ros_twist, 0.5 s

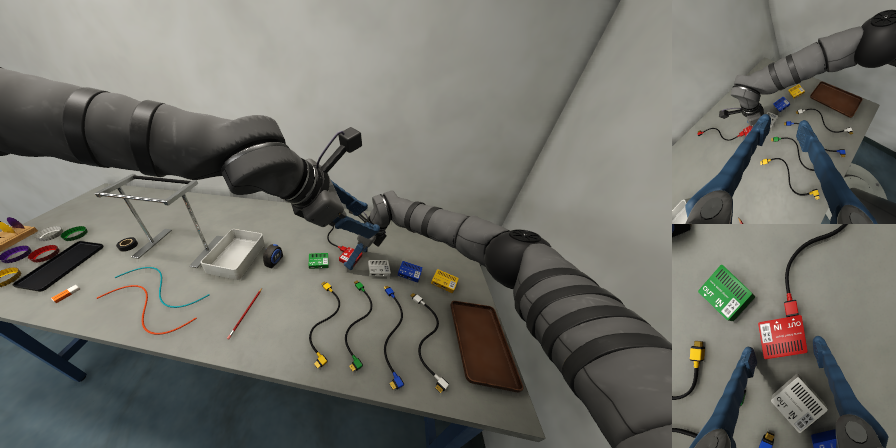R 720 -86 30, 19 27 -94, 82 -58 -1, 90. L 490 -63 361, 41 -62 -67, -91 -31 -28, 42. Camera 107 -2 641, 80 -1 -61, -2 -100 0

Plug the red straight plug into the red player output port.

right_twist: {linear: {x: -0.040, y: -0.021, z: 0.138}, angular: {x: 0.00, y: -0.01, z: 0.00}}
right_gripper: {position: 0.090}
left_twist: {linear: {x: 0.000, y: 0.000, z: 0.000}, angular: {x: 0.00, y: 0.00, z: 0.00}}
left_gripper: {position: 0.042}
